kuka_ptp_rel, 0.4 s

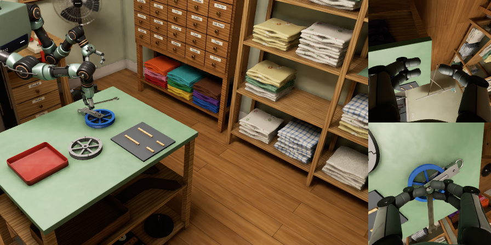R joints 65 -3 36 12 -110 -130, 649 -154 128, -18 20 -96, -70 66 27, 9, tips 0 -15 130, 12 9 131, -12 12 130. L joints 3 17 136 15 -102 -109, 480 273 136, 56 0 -83, 44 85 30, 32, tips 0 25 129, 12 -24 131, -12 -24 130. Torso joints 660. Base. Camera 1534 -1509 1087, -22 80 -56, 96 29 4

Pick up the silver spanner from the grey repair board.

R: PTP_REL {A1 -1.27, A2 -0.20, A3 2.97, A4 -0.12, A5 -1.46, A6 0.42}
R: GRIP(0.0)
L: PTP_REL {A1 -0.51, A2 1.22, A3 0.64, A4 0.98, A5 0.32, A6 1.07}
L: GRIP(32.0)
SET_base({forward 36.7, left -17.7, turn_left 2.43})
